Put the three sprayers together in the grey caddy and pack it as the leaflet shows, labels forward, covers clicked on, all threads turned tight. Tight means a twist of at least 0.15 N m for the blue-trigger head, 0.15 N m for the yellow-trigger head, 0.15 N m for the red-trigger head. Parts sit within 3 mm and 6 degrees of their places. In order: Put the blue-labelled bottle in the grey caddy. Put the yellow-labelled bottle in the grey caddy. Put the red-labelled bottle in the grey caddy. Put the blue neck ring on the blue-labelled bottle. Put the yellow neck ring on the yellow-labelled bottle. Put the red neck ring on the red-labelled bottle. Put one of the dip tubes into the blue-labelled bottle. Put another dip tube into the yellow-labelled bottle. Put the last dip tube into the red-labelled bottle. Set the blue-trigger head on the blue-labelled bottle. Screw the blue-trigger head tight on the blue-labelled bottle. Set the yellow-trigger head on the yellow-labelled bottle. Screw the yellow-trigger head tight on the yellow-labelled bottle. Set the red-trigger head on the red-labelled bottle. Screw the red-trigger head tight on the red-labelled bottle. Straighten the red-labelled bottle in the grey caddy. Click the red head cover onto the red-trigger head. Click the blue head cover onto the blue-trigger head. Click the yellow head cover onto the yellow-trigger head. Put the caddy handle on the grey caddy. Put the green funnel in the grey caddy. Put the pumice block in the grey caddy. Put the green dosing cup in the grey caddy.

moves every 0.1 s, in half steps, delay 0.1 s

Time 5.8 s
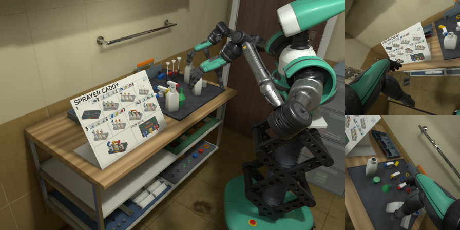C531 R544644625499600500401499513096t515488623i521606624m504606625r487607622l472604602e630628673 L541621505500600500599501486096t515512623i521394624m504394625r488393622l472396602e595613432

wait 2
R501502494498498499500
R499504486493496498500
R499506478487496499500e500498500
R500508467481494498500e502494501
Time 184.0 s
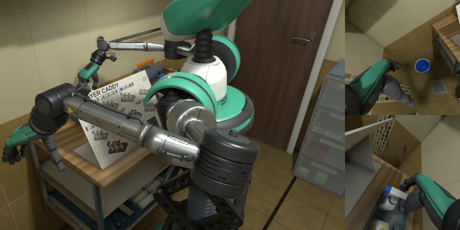C531 R410656552500600500430500428014t513531624i524559625m508561625r490543556l478542551e508608575 L427616382499600500594501466096t515512623i521394624m504394625r488393622l472396602e527579341

R502498501500518500500
R500500500500518500500
R500498500500510500500t509534485i497485494m497482491
hold
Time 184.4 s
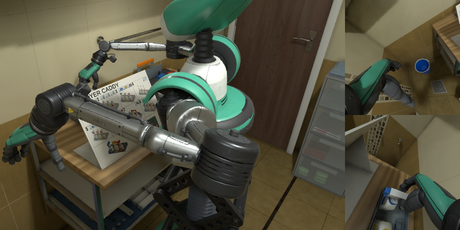C531 R410656552500600500424500435014t511532623i524558625m508562625r490543556l478542551e510608576 L427616382499600500594501466096t515512623i521394624m504394625r488393622l472396602e527579341

hold
R499500502500508500500t511534485m497481491
R500500500500516500500
Rt513535484
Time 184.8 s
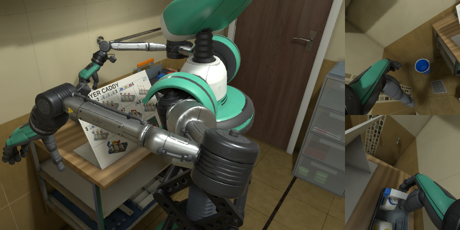C531 R410656552500600499422500438014t510531624i525557625m506562625r490543556l478542551e511608576 L427616382499600500594501466096t515512623i521394624m504394625r488393622l472396602e527579341

hold
hold
Rt516535484
R501500503500500500500t513528489i497490496m501486493
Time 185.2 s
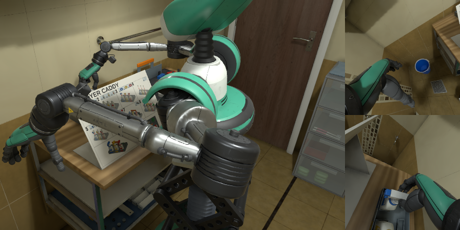C531 R410656552500600499420499440014t509531624i524557625m504562625r490543556l478542551e511608577 L427616381499600500594501466096t515512623i521394624m504394625r488393622l472396602e527579341

R501500503500484500500t505510498i499497499m501495498
R499502502500468500500t500499500i500501500m499500500
R498500499500468500500t499499500m499501500
R500498500501476498500t499499499i500501499m499502500
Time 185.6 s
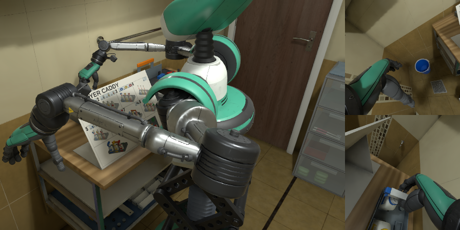C531 R410656552500600499430499429017t510529624i524559625m504562625r490543556l478542551e509609575 L427616382499600500594501465096t515512623i521394624m504394625r488393622l472396602e527579341

R500492500t499499499i500501499m500503500
R502482501t500495500i500507500m500506500r500499501l500499501
R504464505500504500500t503490500i501514500m501511500r500500503
R511448513500510500500t504490501i500515501m501511500r500498506l501498505e519474515
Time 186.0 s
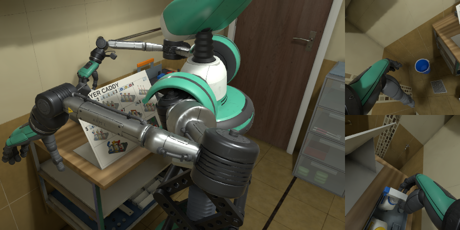C531 R410654552500600500435500424025t509526624i524564625m504567625r490542557l478541551e507608574 L427616382499600500594501465096t515512623i521394624m504394625r488393622l472396602e527579341

R531444532500528500500t504494501i499509501m501507500r500499504l501499503e549470532
R548452550500544500500m501502500r500497504l501499506e579474544
R559474560500556500500t502500500r500498503
R560492558500560500500r500499503l500499504
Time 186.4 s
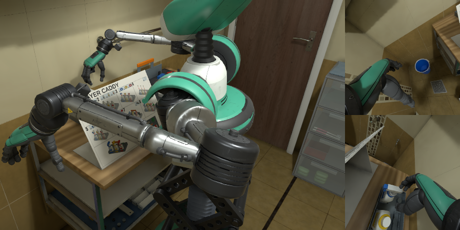C531 R417643560500600500419500441043t514518625i524576626m506576625r490540562l479539557e516603580 L427616381499600500594501465096t515512623i521394624m504394625r488393622l472396602e527579341

R559508556500562500500r500500502l500500502
R557514555501564498500
R557518555501564498500r500501501
R557520555500562500500
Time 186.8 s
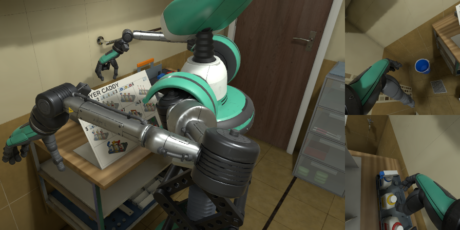C531 R429645572500600500402500483043t515518624i524575626m506576625r490540565l478539560e535601586 L427616382499600500594501465096t515512623i521394624m504394625r488393622l472396602e527579341

R557520555500562500500
R557520555501562498500r500500501
R557522555501562498500
R557522555503562499500
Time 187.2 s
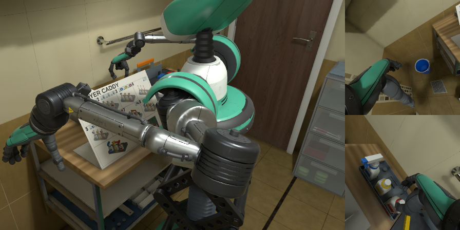C531 R441650584500600500404500527043t515518624i524575626m506576625r490540566l479539560e549600587 L427616382499600500594501466096t515512623i521394624m504394625r488393622l472396602e527579341

R557522555503564499500
R558522553500564500500
R555522554500562500500
R555522554501562498500
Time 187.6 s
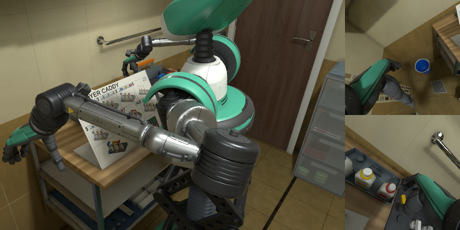C531 R453654595499600500426500567043t515518624i524575626m506576625r490540566l479539560e557600586 L427616382499600500594501465096t515512623i521394624m504394625r488393622l472396602e527579341

R555522554501562498500
R557522555501562498500
R557522555501562498500
R557522555501564498500
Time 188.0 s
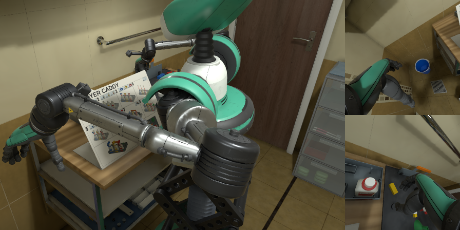C531 R465659607500600500462500593043t515518624i524575626m506576625r490540566l479539560e561600586 L427616382499600500594501465096t515512623i521394624m504394625r488393622l472396602e527579341

R556524552501562498500
R555524551501562498500
R555526551501562498500
R555526551503562499500
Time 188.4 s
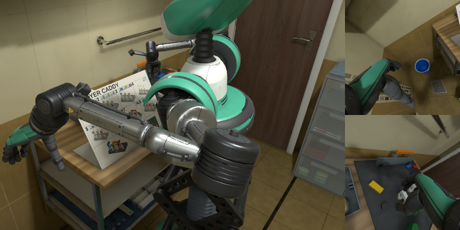C531 R477664618500600500507500600043t515518624i524575626m506576625r490540566l479539560e561600586 L427616382499600500594501466096t515512623i521394624m504394625r488393622l472396602e527579341

R553530550503562499500
R550534547501560498500e478504504
R540536537500550500500
R527530526500536500500
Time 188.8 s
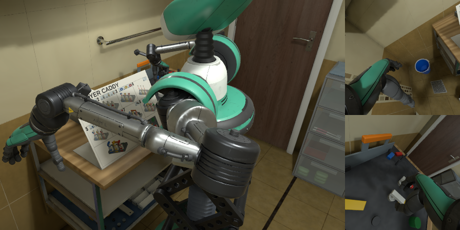C531 R488671628500600500549500587043t515518624i524575626m506576625r490540566l479539560e557602586 L427616382499600500594501466096t515512623i521394624m504394625r488393622l472396602e527579341

R514526512501520498500
R504516505
R500508500
hold
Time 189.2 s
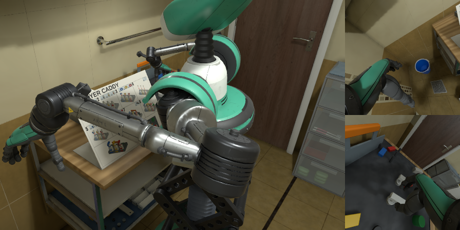C531 R490676631500600500560500580043t515518624i524575626m506576625r490540566l479539560e554603586 L427616382499600500594501466096t515512623i521394624m504394625r488393622l472396602e527579341

hold
hold
R501510498t500505500i500494500m500495500
R501522498
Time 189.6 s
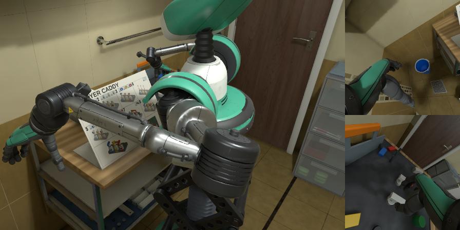C531 R490676631500600500560500580043t515518624i524575626m506576625r490540566l479539560e554603586 L427616382499600500594501466096t515512623i521394624m504394625r488393622l472396602e527579341

R501530498i500494500m500495500
R501532498t500504500i500494500m500495500
R501530498t500504500i500494500m500495500
R500524500t500504500i500494500m500495500
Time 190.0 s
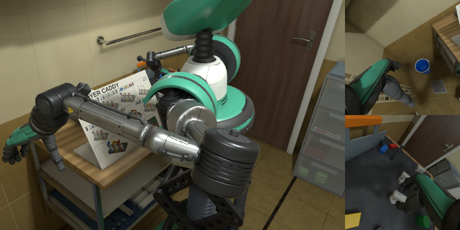C531 R490683630500600500560500580029t515524624i524567626m506569625r490540566l479539560e553605586 L427616382499600500594501465096t515512623i521394624m504394625r488393622l472396602e527579341

R500512500t500504500i500494500m500495500
Rt500504500i500494500m500495500
Rt500504500i500493500m500495500
Rt500505500i500498499m500495500
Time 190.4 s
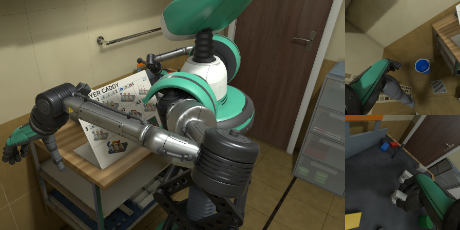C531 R490685630500600500560500580019t515528624i524560626m506562625r490540566l479539560e552606586 L427616382499600500594501465096t515512623i521394624m504394625r488393622l472396602e527579341

Rt500502500i500497499m500499500
Rt501508498i499494498m500497498r500500499l500500499
R498498499t501515495i498491497m500495496r500500497l501500497
R500490500t502518494i498489496m500492496
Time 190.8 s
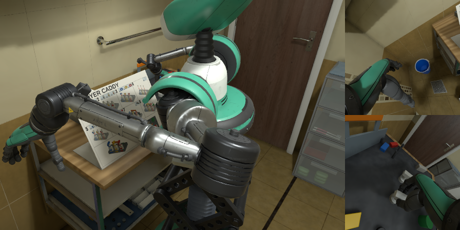C531 R490685630500600500560500580017t515529625i524559626m506561625r490540566l478539559e552605586 L427616382499600500594501466096t515512623i521394624m504394625r488393622l472396602e527579341

R495476497500498500500m500493497r500500497
R474456484500488500500t502518495m500492498r500500497l501500498
R450438470499476502500l500500498
R434432459498468499500m499492497r500500497l500500498
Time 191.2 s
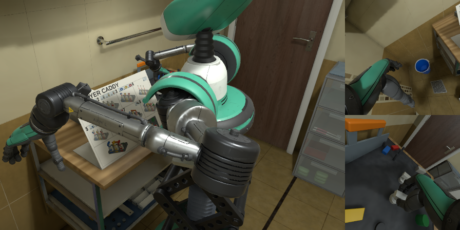C531 R487679628500600500555500584015t515529624i525558626m507561625r490540562l479539556e552604586 L427616382499600500594501466096t515512623i521394624m504394625r488393622l472396602e527579341

R424434456498464499500r500500497l500500498
R420438451500462500500
R420438451500462500500r500501497l500501498
R416442449499464502500e459488501
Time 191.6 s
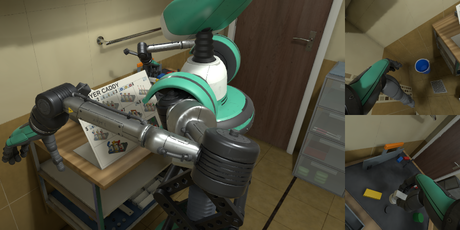C531 R471665618500600500531500595015t515529624i525558626m506560625r490540559l479540554e549603587 L427616382499600500594501466096t515512623i521394624m504394625r488393622l472396602e527579341

R415446447499466502500
R413450446500466500500r499501499l500501499
R412456445500468500500
R411464442500470500500
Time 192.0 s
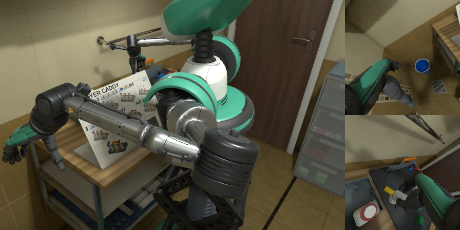C531 R454653607500600500506500600015t515529624i525558626m506560625r490541557l478541552e540601586 L427616382499600500594501465096t515512623i521394624m504394625r488393622l472396602e527579341

R412470436500472500500r500502499l500501499
R419476426499474502500
R428482417499476502500
R440488408500478500500e445496480
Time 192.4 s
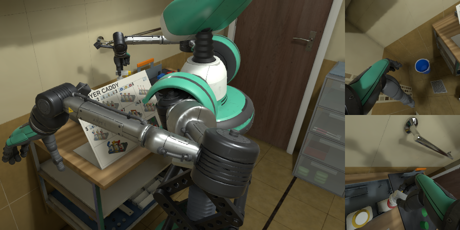C531 R436648592500600500487500599015t515529624i525558626m506560625r490543556l478542551e526601584 L427616382499600500594501466096t515512623i521394624m504394625r488393622l472396602e527579341

R452496402500480500500e454496480
R467506417499484502500e465502484
R479514441499488502500e472504488
R490516472
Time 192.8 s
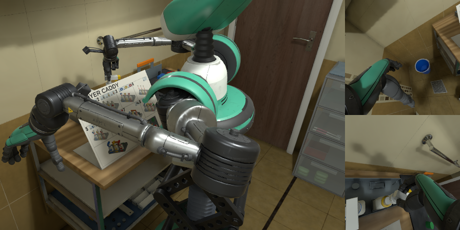C531 R427647574500600500474500596015t515529624i525558626m506560625r490543556l478542551e516601580 L427616381499600500594501466096t515512623i521394624m504394625r488393622l472396602e527578341

R496510491
R500506500t503518495
hold
hold
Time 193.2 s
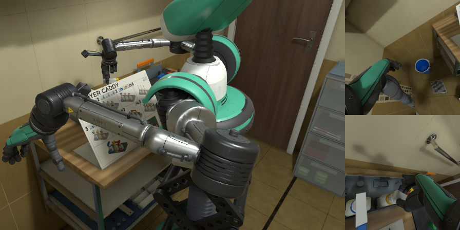C531 R426650572500600500472500596015t515529624i525558626m506560625r490543556l478542551e514602579 L427616382499600500594501466096t515512623i521394624m504394625r488393622l472396602e527579341

hold
R500500500
hold
R500502500
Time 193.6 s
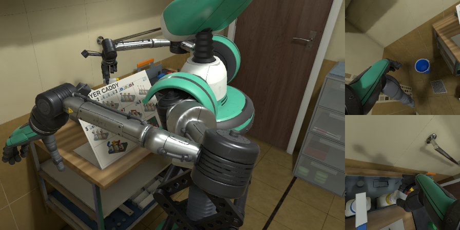C531 R426650572500600500472500596015t515529625i525558626m506560625r490543556l478542551e514602579 L427616382499600500594501466096t515512623i521394624m504394625r488393622l472396602e527579341

R500508504500506496500
R498518508499512493500
R496524507498510495500
R498522504
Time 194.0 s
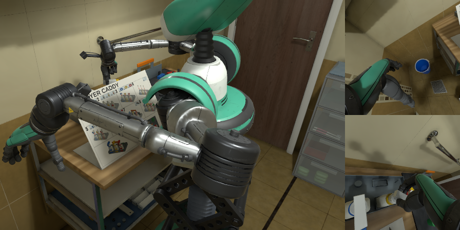C531 R426652573502600500477501597015t515529625i525558626m506560625r490543556l478542551e512602578 L427616382499600500594501466096t515512623i521394624m504394625r488393622l472396602e527579341

R502514501
hold
hold
R500504500
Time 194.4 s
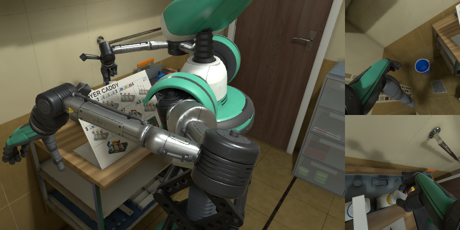C531 R426654573503600499478501597015t515529625i525558626m506560625r490543556l478542551e511604577 L427616381499600500594501466096t515512623i521394624m504394625r488393622l472396602e527579341

Rt503522492i497488496m500492496
R500502500501500503500t504528489i496485495m500489495
R503500499502504505500t504529488i496484494m499488494
R503500499502520505500
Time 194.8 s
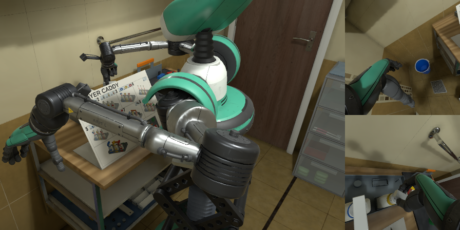C531 R425654573501600500478501598015t515530624i524559626m507560625r490543556l478542551e512604578 L427616381499600500594501466096t515512623i521394624m504394625r488393622l472396602e527579341

R500502500501538503500t504528489
R498502499500546500500
R500504500501546498500
R500504500501530498500
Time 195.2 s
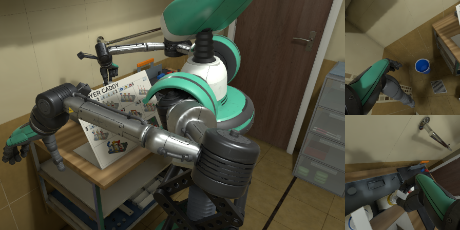C531 R426654573499600500504500600014t515530624i523559626m505560625r490543556l478542551e508605575 L427616382499600500594501465096t515512623i521394624m504394625r488393622l472396602e527579341

hold
hold
R500502500500492500500t502521492i499487495m500491496
R500498500500484500500t501507498i500496499m500497499
